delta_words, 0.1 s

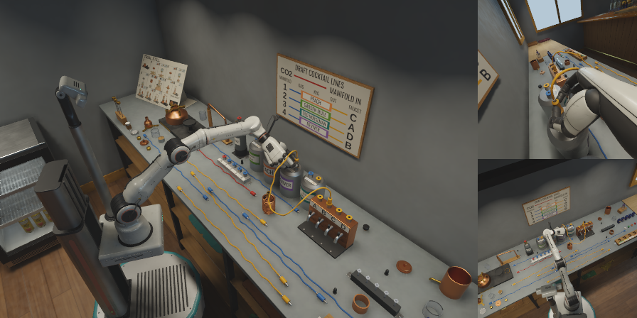R 233 1020 1271, 76 65 1, 3 -3 -100, 3, tips 24 49 155, 26 83 157, 9 64 89, -14 61 79, -31 59 72. Base. Camera 2029, -4 61 79, 100 6 0

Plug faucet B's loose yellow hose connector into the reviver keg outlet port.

R right 1 down 4 close 3t501512495i502488494m500500500r500500500l501500500 B500500500
